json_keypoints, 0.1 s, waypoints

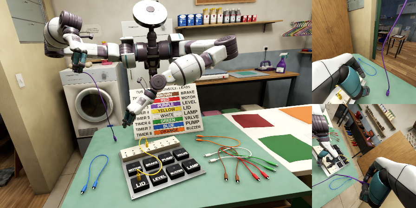R 645 -399 423, 14 -25 -96, 87 49 0, 0, tips 24 45 133, 27 72 135, 9 56 81. L 645 -204 150, -23 -44 -87, -88 48 -1, 17, tips 22 -32 153, 23 -84 155, 9 -54 93. Base. Camera 1442 -127 536, -93 8 -35, 11 99 -7
{"right": {"points": [628.1, -368.7, 538.1, 636.2, -404.2, 423.3, 653.6, -394.3, 423.2], "thumb": [24.0, 44.7, 133.1], "index": [26.9, 72.1, 135.2], "middle": [8.9, 55.5, 81.5]}, "left": {"points": [672.3, -151.5, 253.8, 628.4, -195.2, 149.4, 660.6, -213.0, 149.8], "thumb": [21.6, -32.0, 153.2], "index": [22.9, -84.0, 155.2], "middle": [8.8, -54.5, 92.7]}, "base": [0.0, 0.0, 0.000]}

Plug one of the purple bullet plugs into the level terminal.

{"right": {"points": [628.9, -368.7, 538.2, 636.0, -404.3, 423.4, 653.6, -394.3, 423.2], "thumb": [24.3, 47.8, 131.4], "index": [28.0, 68.1, 133.7], "middle": [8.9, 55.6, 81.8]}, "left": {"points": [671.1, -204.2, 187.4, 607.9, -237.0, 89.1, 636.3, -259.9, 85.4], "thumb": [21.8, -32.0, 153.2], "index": [22.8, -84.2, 155.2], "middle": [9.0, -54.6, 91.8]}, "base": [0.3, -0.6, 0.000]}
